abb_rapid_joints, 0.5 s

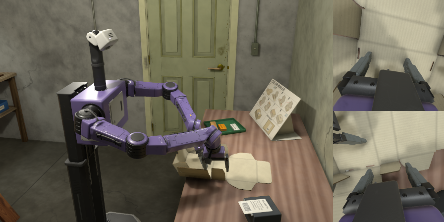R joints 79 24 101 58 -66 -91 -30, 660 -129 895, 11 25 -96, 99 -4 11, 94. L joints 88 16 74 77 -85 -77 89, 597 26 838, 32 -1 -95, -2 -100 0, 94. Torso joints 736. Base. Camera 720 -1456 1736, -20 90 -38, 98 21 -3
T_ROB_R: MoveAbsJ [78.7,23.9,100.6,57.5,-66.0,-91.0,-30.0], vmax, fine, tool0;
T_ROB_R: g_MoveTo 93.6;
T_ROB_L: MoveAbsJ [87.6,15.5,73.8,77.4,-85.0,-76.6,89.2], vmax, fine, tool0;
T_ROB_L: g_MoveTo 93.5;
Set_torso [736.2];
Set_base [0.0,0.0,0.0];

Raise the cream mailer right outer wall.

T_ROB_R: MoveAbsJ [80.7,25.1,97.8,63.7,-60.5,-101.2,-19.5], vmax, fine, tool0;
T_ROB_L: MoveAbsJ [86.0,15.2,73.5,76.0,-85.5,-75.1,86.9], vmax, fine, tool0;
T_ROB_L: g_MoveTo 94.0;
Set_torso [735.3];
